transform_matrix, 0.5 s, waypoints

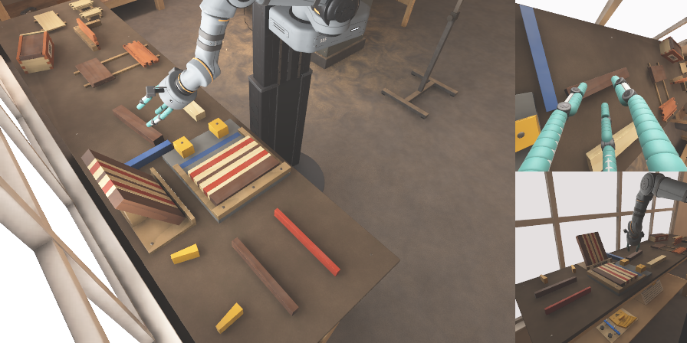R -1 -583 104, -51 -51 -69, -49 -49 72, 58. Base. Camera 916 -710 863, -54 32 -78, 51 86 0
matrix: 0.708 -0.492 -0.507 -0.001 -0.706 -0.486 -0.515 -0.583 0.007 0.723 -0.691 0.104; gripper: 0.058
base: 0.000 0.000 0.000

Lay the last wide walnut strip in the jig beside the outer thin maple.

matrix: 0.357 -0.642 -0.678 -0.068 -0.934 -0.240 -0.265 -0.624 0.008 0.728 -0.685 0.092
